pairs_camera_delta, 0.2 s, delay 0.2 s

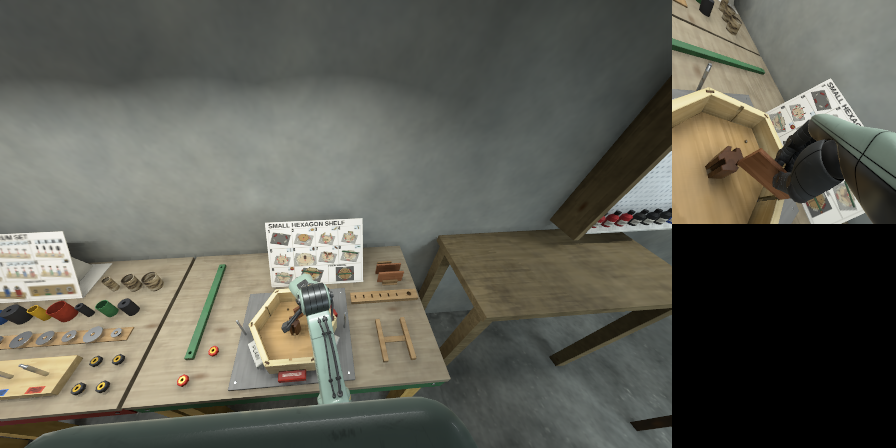R -102 278 799, 16 65 74, -56 -56 61, 2, tips 19 45 148, 30 65 150, 8 65 150, -13 51 67. Base. Head 86 42. Camera 902, 0 -74 -67

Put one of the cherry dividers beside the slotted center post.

position x=+0 y=+7 z=+7 rotation rx=+0.1 ry=+0.0 rz=+0.0 grip=-2 thumb thumb_x=+4 thumb_y=+34 thumb_z=-15 index index_x=-4 index_y=-18 index_z=-8 middle middle_x=-2 middle_y=-15 middle_z=-8 ring ring_x=+0 ring_y=+0 ring_z=+0 | base forward=+0 left=+0 turn_left=+0.0 | head pan=-0.1 tilt=+0.0
